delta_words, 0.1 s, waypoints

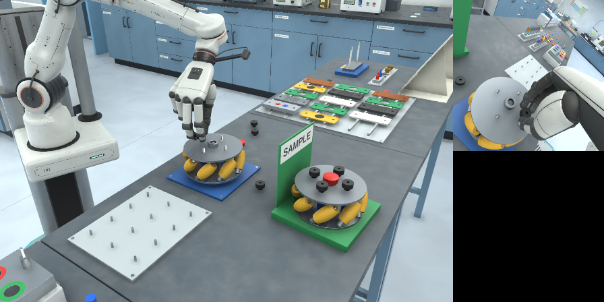R -82 496 1011, -1 100 -3, -37 -3 -93, 17, tips 22 47 177, 34 86 178, 9 86 178, -14 60 79, -31 60 72. Camera 616, -1 48 87, 100 2 0

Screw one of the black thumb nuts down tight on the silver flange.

R down 5 cw 10 close 14t502516495i498491497m500492497r500500500l501500500
